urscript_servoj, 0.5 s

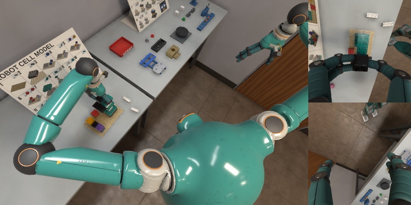R joints 104 102 -59 110 119 -112 -27, 334 -383 344, 1 0 -100, 40 92 0, 126, tips 0 -75 146, 12 74 147, -12 74 147. L joints 74 90 -50 113 -78 96 -96, 403 348 184, 0 0 -100, -76 -65 0, 25, tips 0 23 129, 12 -19 130, -12 -19 130. Torso joints 474. Base. Camera 26 295 875, 38 -24 -89, -32 -94 12
servoj([1.8189, 1.7850, -1.0319, 1.9137, 2.0733, -1.9613, -0.4780]) # right
rq_move(0) # right
set_thumb([0.000, -0.075, 0.146]) # right
set_index([0.012, 0.074, 0.147]) # right
set_middle([-0.012, 0.074, 0.147]) # right
servoj([1.2955, 1.5644, -0.8692, 1.9696, -1.3670, 1.6686, -1.6778]) # left
rq_move(203) # left
set_thumb([0.000, 0.023, 0.129]) # left
set_index([0.012, -0.019, 0.130]) # left
set_middle([-0.012, -0.019, 0.130]) # left
set_torso([0.474])
set_base([0.000, 0.000, 0.0000])

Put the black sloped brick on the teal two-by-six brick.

servoj([1.8194, 1.7859, -1.0314, 1.9139, 2.0745, -1.9610, -0.4781]) # right
servoj([1.3276, 1.4971, -0.9237, 1.9695, -1.4085, 1.6423, -1.6452]) # left
rq_move(233) # left
set_thumb([0.000, 0.004, 0.119]) # left
set_index([0.012, -0.002, 0.122]) # left
set_middle([-0.012, -0.004, 0.122]) # left
